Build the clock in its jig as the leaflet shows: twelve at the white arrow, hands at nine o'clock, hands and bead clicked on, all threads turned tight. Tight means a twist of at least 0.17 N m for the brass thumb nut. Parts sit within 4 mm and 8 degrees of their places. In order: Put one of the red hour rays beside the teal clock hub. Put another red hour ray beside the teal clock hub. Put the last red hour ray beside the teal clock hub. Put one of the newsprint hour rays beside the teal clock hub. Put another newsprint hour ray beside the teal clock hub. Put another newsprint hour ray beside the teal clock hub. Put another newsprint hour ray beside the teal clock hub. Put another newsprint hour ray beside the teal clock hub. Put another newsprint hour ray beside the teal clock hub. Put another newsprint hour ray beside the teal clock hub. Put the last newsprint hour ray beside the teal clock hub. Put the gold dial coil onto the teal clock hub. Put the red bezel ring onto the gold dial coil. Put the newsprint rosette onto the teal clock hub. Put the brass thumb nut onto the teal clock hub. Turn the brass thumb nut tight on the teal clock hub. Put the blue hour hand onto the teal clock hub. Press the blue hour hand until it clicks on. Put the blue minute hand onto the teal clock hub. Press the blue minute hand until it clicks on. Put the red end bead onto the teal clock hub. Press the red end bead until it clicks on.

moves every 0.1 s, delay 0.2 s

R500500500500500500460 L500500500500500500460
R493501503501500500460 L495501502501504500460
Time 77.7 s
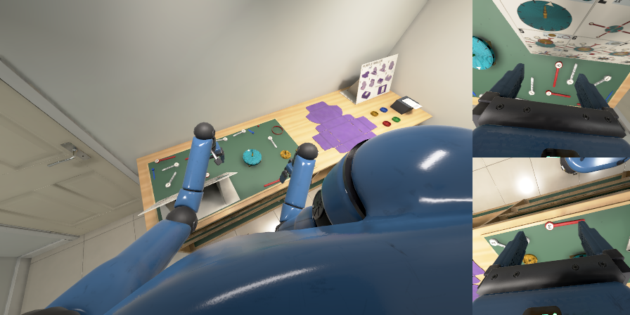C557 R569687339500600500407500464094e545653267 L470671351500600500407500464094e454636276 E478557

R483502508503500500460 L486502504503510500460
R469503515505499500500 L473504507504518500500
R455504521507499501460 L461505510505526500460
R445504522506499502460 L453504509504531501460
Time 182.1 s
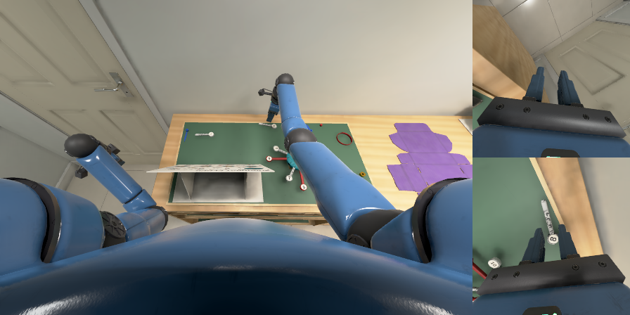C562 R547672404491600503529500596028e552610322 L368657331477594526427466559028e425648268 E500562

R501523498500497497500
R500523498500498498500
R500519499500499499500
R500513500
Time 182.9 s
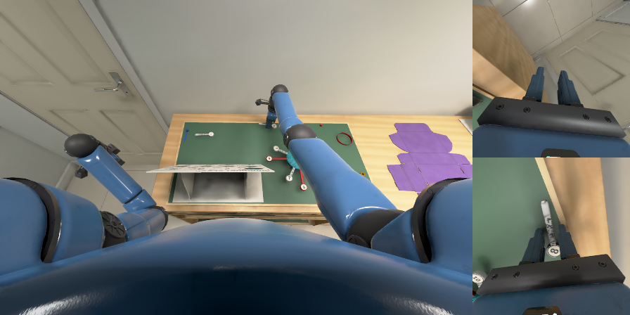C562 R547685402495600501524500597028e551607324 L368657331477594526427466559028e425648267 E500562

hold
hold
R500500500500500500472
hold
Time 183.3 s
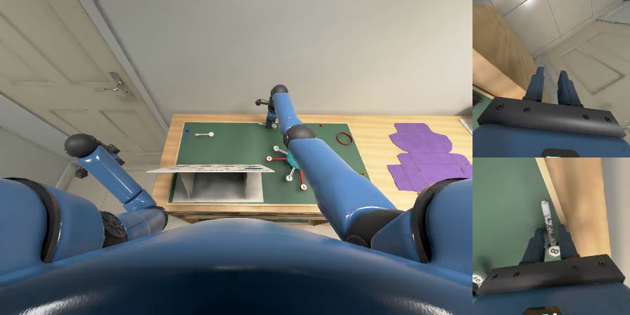C562 R547685402495600501524500597028e551607324 L368657331477594526427466559028e425648267 E500562

hold
hold
hold
hold
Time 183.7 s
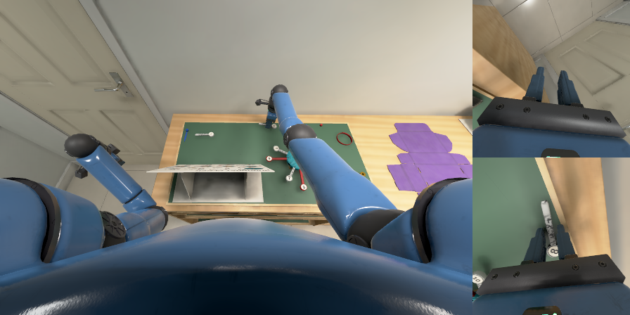C562 R547685403495600501524500597017e551607324 L368657331477594526427466559028e425648268 E500562

hold
hold
R500494500
R500483500
R500479500
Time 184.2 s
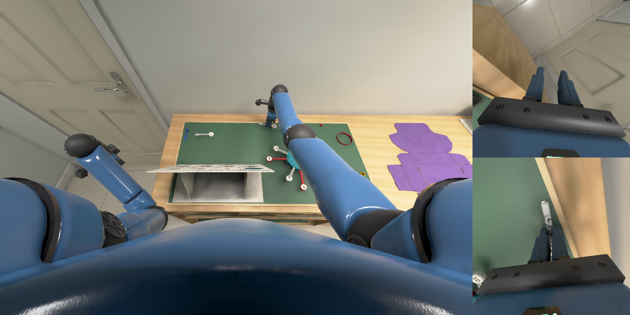C562 R547685402495600501524500597010e551607324 L368657331477594526427466559028e425648268 E500562

R500484499
R500493499
R500498500
R500499500
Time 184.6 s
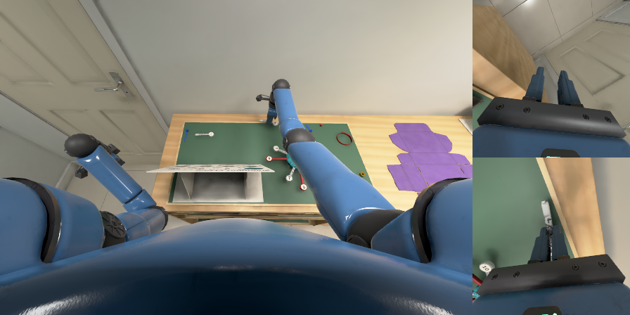C562 R547678403495600502524500597010e551610322 L368657331477594526427466559028e425648268 E500562

hold
hold
R500498500 L500498500
R500493500e500493501 L500493500e500494500
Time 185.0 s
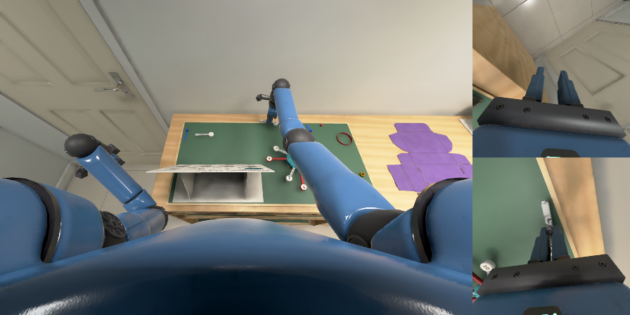C562 R547677402495600501524500597010e551610322 L368657331477594526427466559028e425648267 E500562

R500486500e500485500 L500486500e500486500
R500480500e500480500 L500480499e500480500
R500475499e500480500 L500475499e499479501
R500474499e500480499 L500474499e498478502
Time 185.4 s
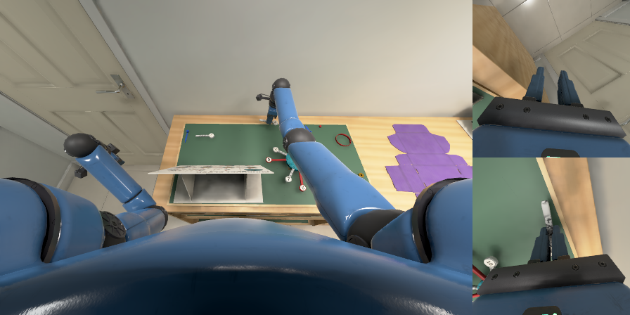C562 R547677402495600501524500597010e551611322 L368657331477594526427466559028e425649268 E500562

R500477499e500479500 L500478500e499479501
R500479500e500479500 L500479500e500479500
R500480500e500479501 L501480500e500480500
R501479500e500479500 L500479500e500480500
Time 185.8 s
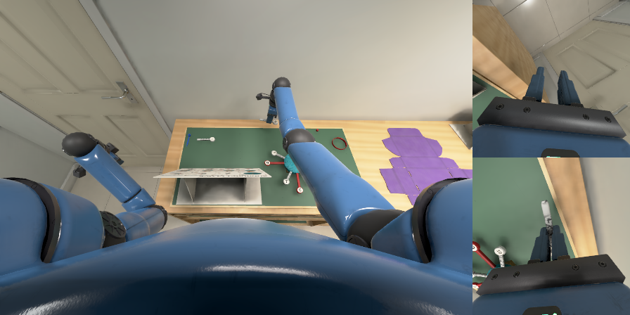C562 R547676402495600501524500597010e551612322 L368656331477594526427466559028e425649268 E500562

R501479499e500479500 L500480499e500480500
R500480499e500479500 L500480499e501480499
R500481499e500479500 L500481500e501480499
R500483500e500478501 L500483500e502480498
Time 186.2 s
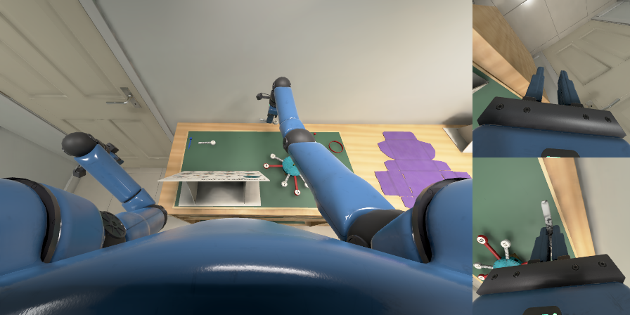C562 R547676402495600501524500597010e551611322 L368656331477594526427466559028e425647268 E500562

R500489500e500482501 L500489500e502485497
hold
hold
hold
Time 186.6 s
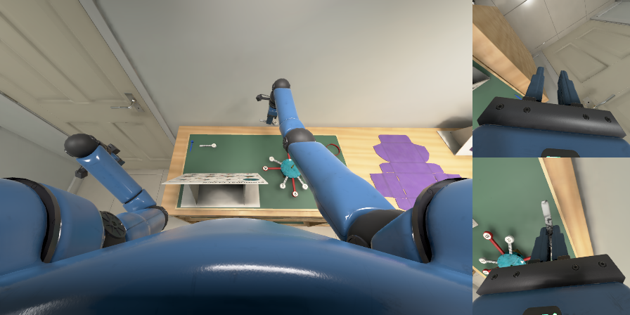C562 R547678402495600501524500597010e551610322 L368658331477594526427466559028e425648268 E500562

L500499500
hold
R500500498500496500500 L501501503500501499500
R501503492500487499500 L502506511499503496500
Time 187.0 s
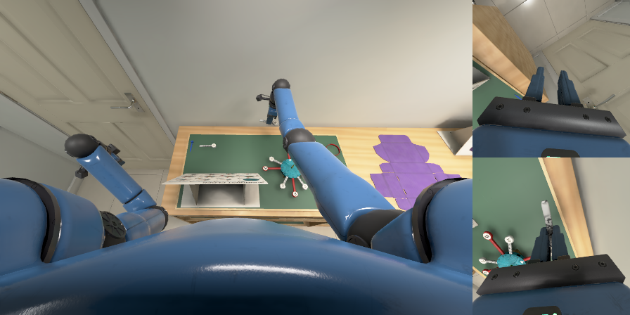C562 R547678402495600501524500597010e551610322 L368658331477594526427466559028e425648267 E500562

R502506486499476498500 L504512522497506491500
R502510479499464498500 L508520535495510486500
R502511474499457499500 L514523545493513482500
R502512470498454499500 L522523548491515480500
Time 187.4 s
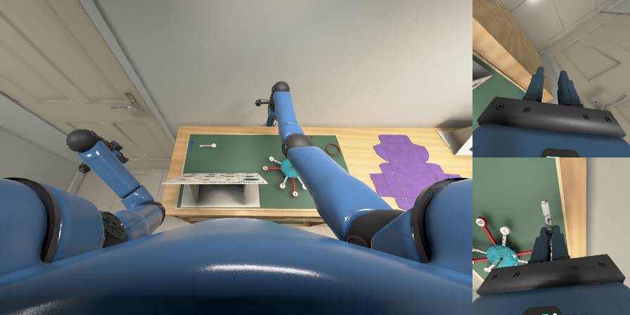C562 R548679398497600500497500600010e551614320 L369662339488596524428475565028e423646271 E500562

R502511469499452500500 L529521547490515482500
R502511468499452500500 L537519543489515487500
R502511467500453500500 L545519536490514493500
R502511467500453501500 L549520529492513499500
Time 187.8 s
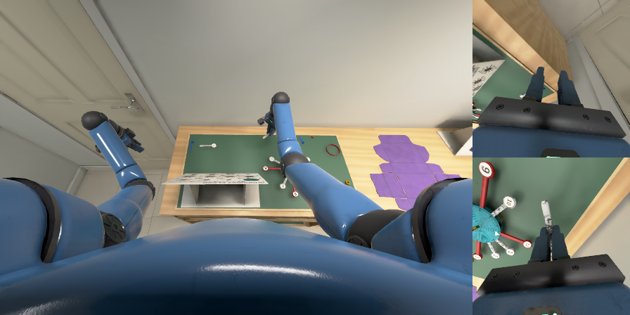C562 R549685385499600497433501574010e551627308 L380672359518598508441505581028e414636288 E500562

R502511467500452501500 L552521524495512504500
R503510467500452500500 L553520520498512507500
R505510466500452499500 L553520517499512508500
R506510466499452498500 L553519516501512508500
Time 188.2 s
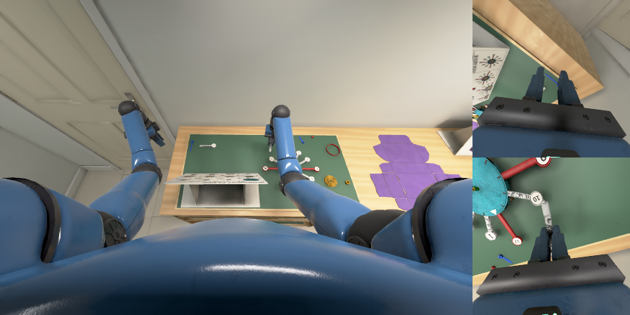C562 R549690370501600498401501511010e551638294 L402681371518598493458514590028e420630301 E500562

R506511467498453497500 L554518516503513508500
R504510466498453498500 L555515516503513508500
R502509466498452498500 L556513517503513508500
R499508465497452499500 L556513517504514507500
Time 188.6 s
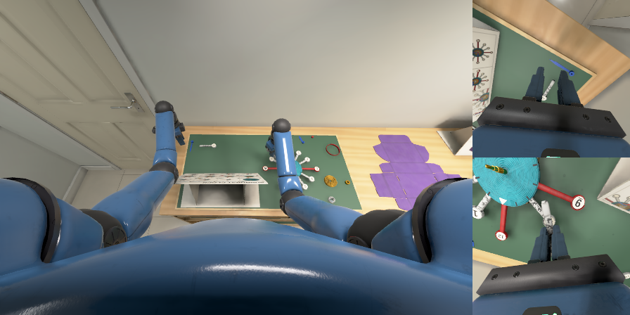C562 R551695354506600498424503435010e551647276 L429690379502600493477508597028e437632304 E500562

R496506465497453500500 L551515515504513506500
R494505464498452501500 L541520512503510505500
R493505465499453501500 L529523508502507503500
R494506467499455501500 L513521504502504501500
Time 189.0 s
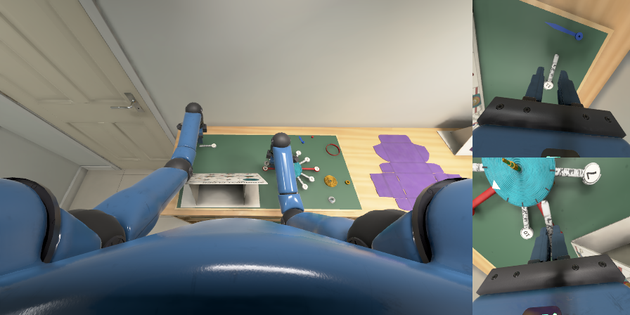C562 R549698338507600500487501401010e551651259 L451698385491600498495502600028e449629307 E500562

R497510473499460501500 L503515501
R502516484499472501500 L499507500
R507520494499484500500 L500501500500500500500
R509520502500493500500 L500500500
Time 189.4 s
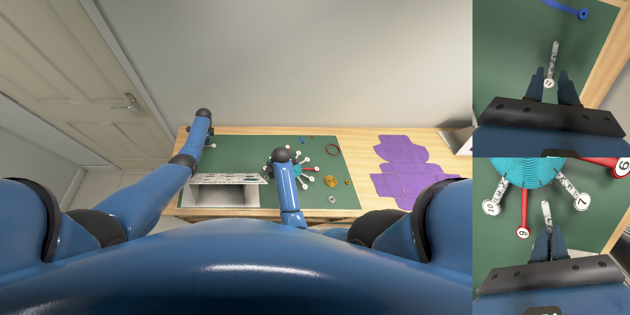C562 R548701327505600502539500408010e552652248 L455705386490600500499500600028e451627309 E500562

R508515504
R505507502
hold
hold
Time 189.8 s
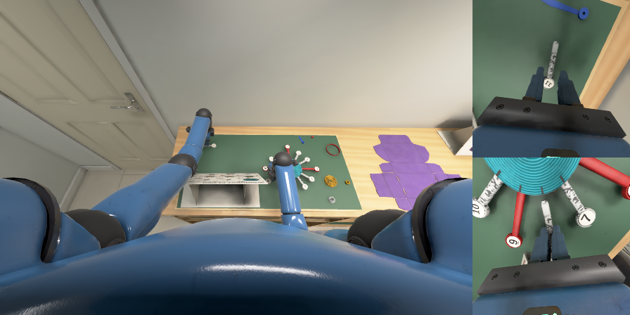C562 R551709328504600502548500412010e552652246 L455705386490600500499500600028e451627309 E500562

hold
hold
R505500503 L500511501
R511501506500499500500 L499521501
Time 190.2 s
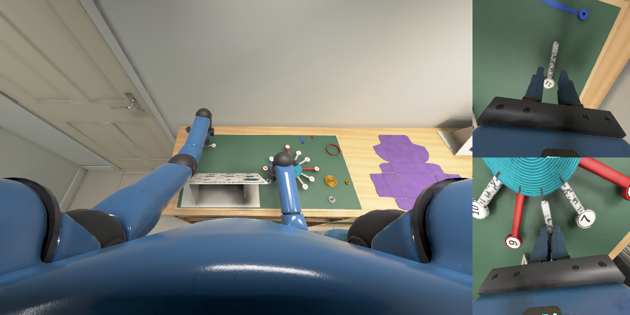C562 R552709328505600502548500412010e552652246 L455705386490600500499500600028e451627309 E500562

R514500508 L499523501
R514499509 L500519501
R513500507 L500511500
R510500505
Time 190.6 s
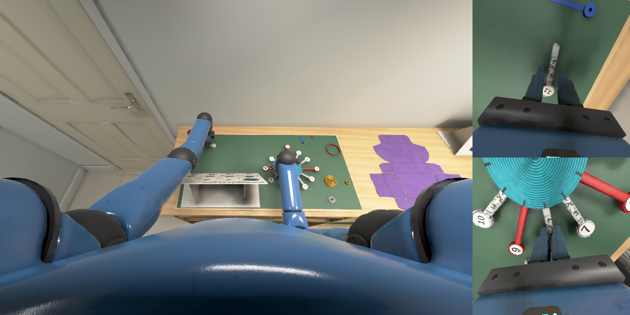C562 R556709330504600502549500413010e552652248 L454713386490600500499500600028e452623313 E500562

R505499503
R502499501
hold
hold
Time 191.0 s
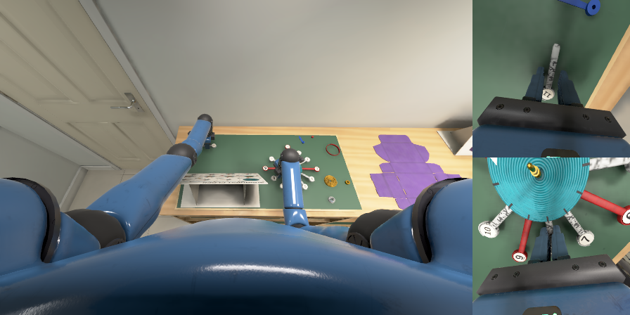C562 R560709332505600502549500413010e552652251 L454715386490600500499500600028e452620316 E500562

R500500500500500500526 L500500500500500500472
hold
hold
hold
hold
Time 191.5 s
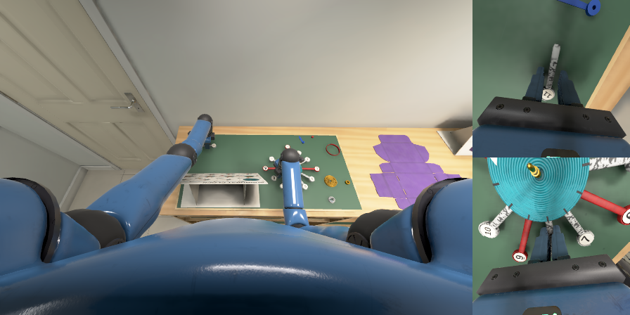C562 R560709332504600502549500413010e552652251 L454715386490600500499500600022e452621315 E500562

hold
hold
hold
R500497500 L500498500
R500487500 L500489500
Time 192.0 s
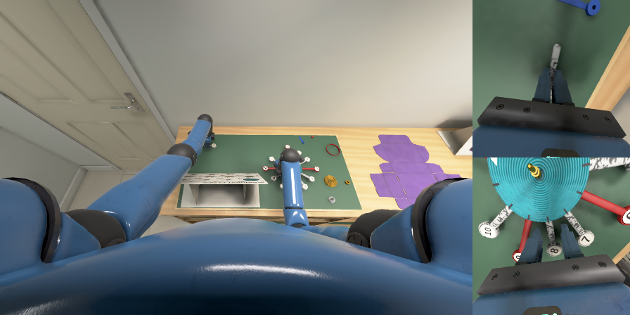C562 R560709332504600502549500413036e552652251 L454715386490600500499500600010e452621315 E500562

R501477498500501500500 L500480500
R505473490500503501500 L500481499
R510475482499505502500 L500488499
R512480479499506502500 L500495499
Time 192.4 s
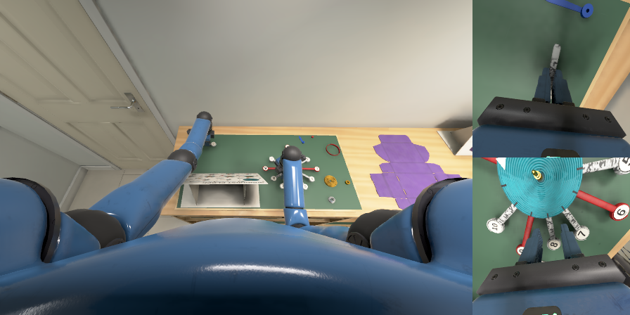C562 R560702331504600502548500412036e552652251 L454709387490600500499500600010e451624312 E500562

R513484478499507502500
R515481478500508501500
R515479477501508501500
R511489478499507501500 L500499500
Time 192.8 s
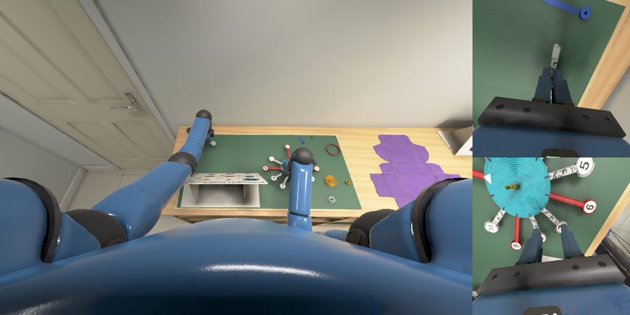C562 R566693322501600501539501408036e552652245 L454707386490600500499500600010e451626310 E500562

R507501481498505501500
R503510489
R501514496499501500500
R500510499
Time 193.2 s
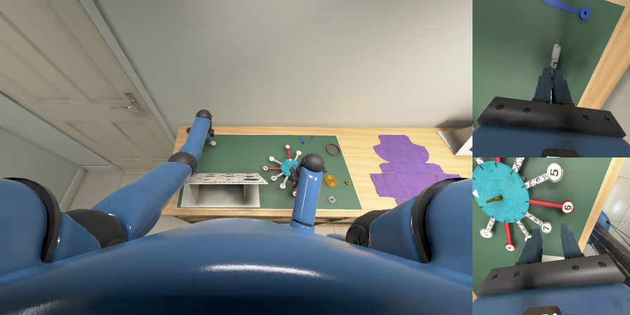C562 R570690313500600501530501405036e550652239 L454707386490600500499500600010e451626310 E500562

hold
hold
hold
B500497500
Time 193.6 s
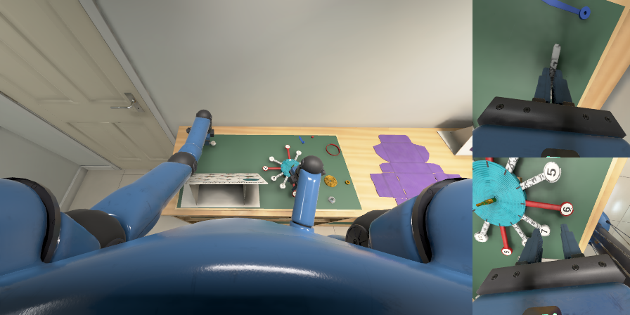C562 R570694313500600500530500405036e550652237 L454707386490600500499500600010e451626310 E500562

B500489500
B500478500
B500467499
B500458499
B500452499
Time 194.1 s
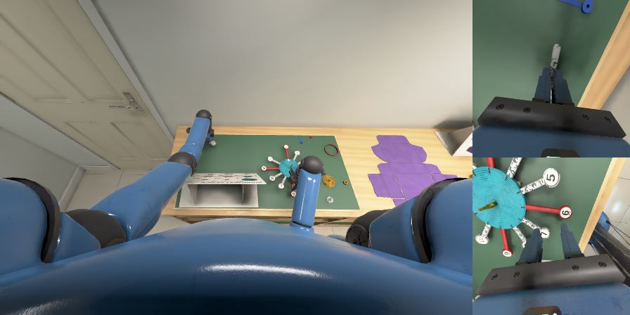C562 R571693313501600500530500405036e554652237 L456708386491600500499500600010e456626310 E500562

B500448499
B500448499
B500450500
B500455500
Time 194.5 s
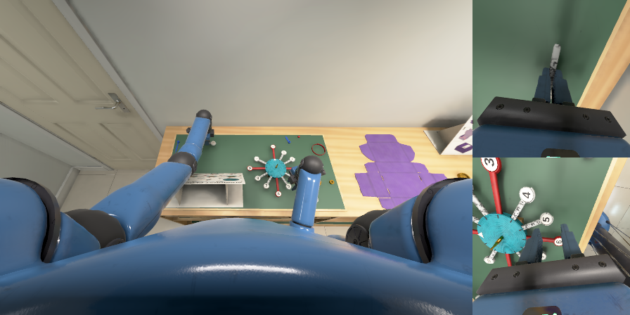C562 R570694313500600500530500405036e549652237 L454707386490600500499500600010e451626310 E500562

B500461500
B500470499
B499481499
B499492500
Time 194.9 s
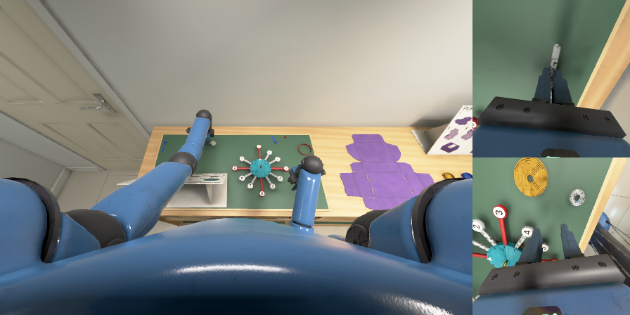C562 R570694313500600500530500405036e549652237 L454707386490599500499500600010e450626310 E500562

hold
hold
hold
hold
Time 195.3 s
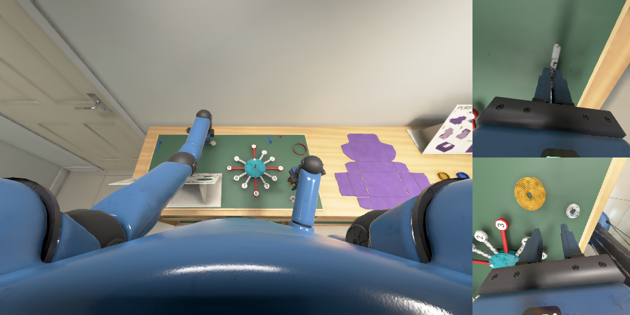C562 R570694313500600500530500405036e549652238 L454707386490600500499500600010e451626310 E500562

R503501500
hold
hold
hold
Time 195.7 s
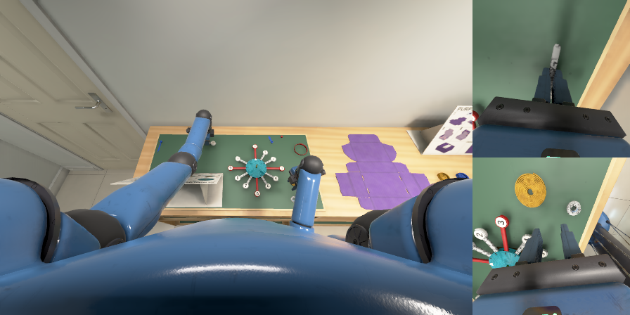C562 R570694313500600500530500405036e550652237 L454707386490600500499500600010e451626310 E500562

hold
R503502504500506500540 L507499499500492499500
R509505509500514500540 L517498497501483499500
R515507515500523500540 L527497496501473499500
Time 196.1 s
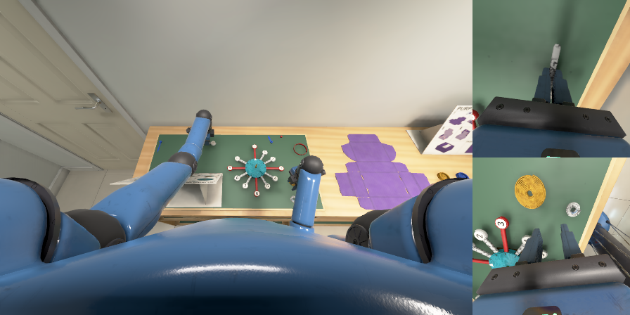C562 R570694313500600500530500405036e550652237 L455707386490600500499500600010e452626310 E500562

R519508520500529500540 L535496494500465498500
R520507522500531500540 L538494494500461498500
R518506521500531500539 L538494494500459498500
R514510516500524499500 L538494493500459498500
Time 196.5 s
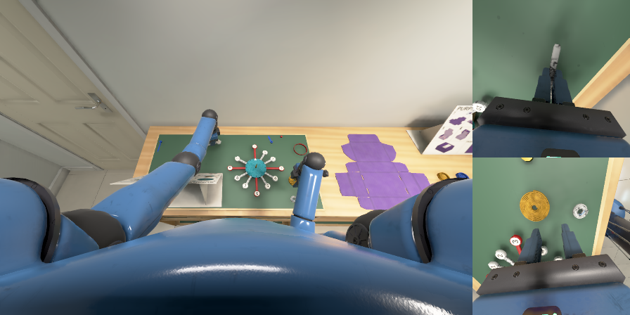C562 R576697319500600500498500400045e551652244 L465706384493600498461499592010e455626310 E500562

R509514510500516499500 L539494491500459499500
R505515504500508500500 L540495491499459500500
R502514500 L539496490499459501500
R500508500 L538494491499459501500
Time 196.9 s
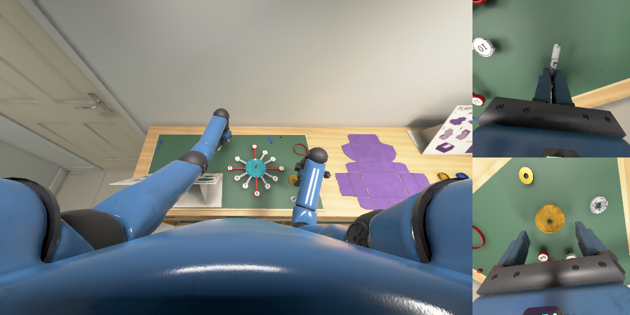C562 R583702326500600499461499408084e555652252 L484703380497600494411500545010e464623310 E500562

L537493492499459500500
L535493492499460499500
L533497491499462499500
L526508488499473499500
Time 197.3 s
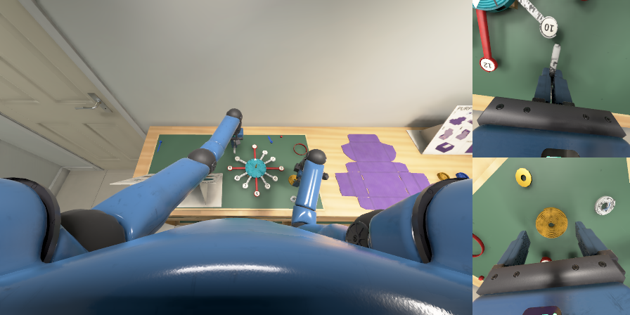C562 R583705327500600499460499408084e554652252 L499701377500600492400499493010e470621311 E500562

L519518486499485499500
L512520488500493499500
L506515492
L502509495500500500500
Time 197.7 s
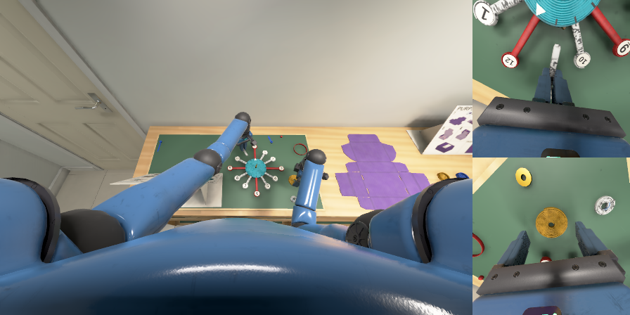C562 R583705327500600500461500408084e554652252 L511704372504600491412500453010e475620309 E500562

hold
hold
hold
hold
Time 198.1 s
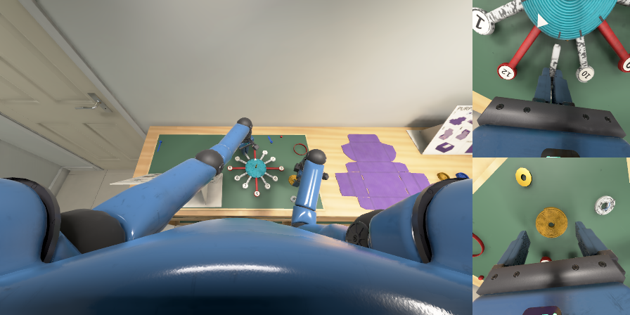C562 R583705326500600500461500408084e554652252 L513709370505600492413500451010e476620309 E500562

R500511500501500500500 L503499495
R500522499 L507499490
R500523499 L509499486
R500519500 L509499486
R500511500 L507500487
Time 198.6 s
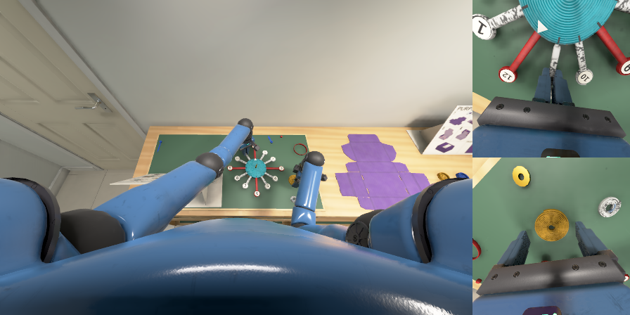C562 R583710326500600500461500408084e554652251 L514709367505600492413500451010e476623306 E500562

L506500489
hold
hold
L500499500
